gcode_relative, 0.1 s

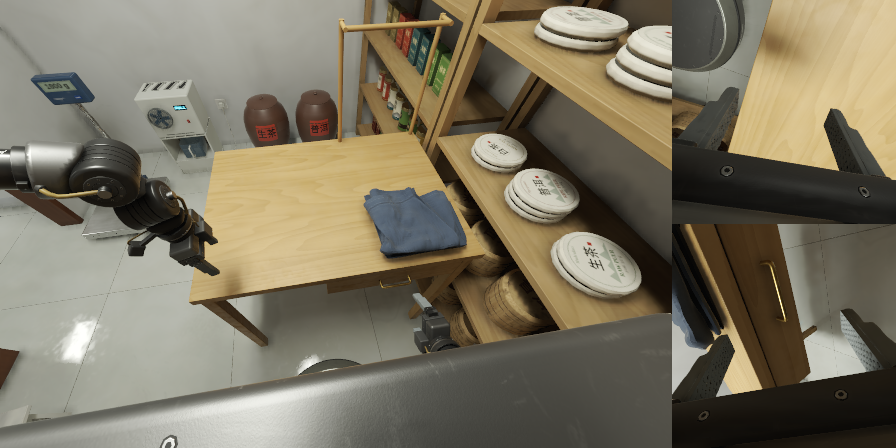R 278 -262 807, 77 0 -64, -64 0 -77, 100. L 457 249 960, 3 -14 -99, 99 17 0, 81. Base. Head -9 54. Camera 122 -11 1503, 58 -9 -81, -15 -99 0

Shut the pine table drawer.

M2
